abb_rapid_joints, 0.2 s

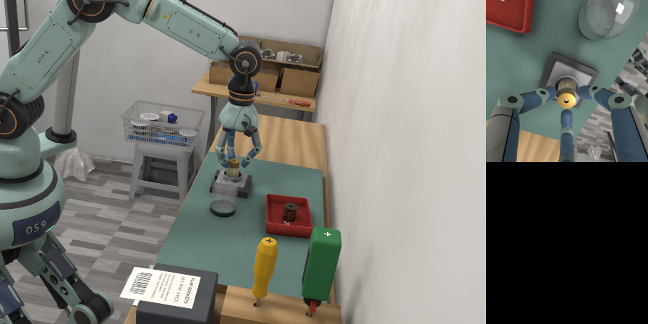R joints -28 21 82 -6 67 -167, 468 239 99, 0 0 -100, -96 -27 -1, 35, tips 0 -25 146, 22 13 146, -23 12 146. Torso joints 159. Base. Camera 980 -694 606, -42 80 -43, 85 51 12
MoveAbsJ [-27.7,20.7,81.8,-5.7,67.4,-166.6], vmax, fine, tool0;
g_MoveTo 35.3;
Set_thumb [0.0,-25.4,146.4];
Set_index [22.4,12.5,146.3];
Set_middle [-22.6,12.5,146.1];
Set_torso [159.3];
Set_base [0.0,0.0,0.0];

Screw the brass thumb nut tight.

MoveAbsJ [-27.8,20.4,82.2,-5.9,66.9,-168.7], vmax, fine, tool0;
g_MoveTo 35.8;
Set_thumb [0.0,-25.5,146.4];
Set_index [22.0,12.3,146.3];
Set_middle [-23.0,13.0,146.2];
Set_base [0.1,0.1,0.0];
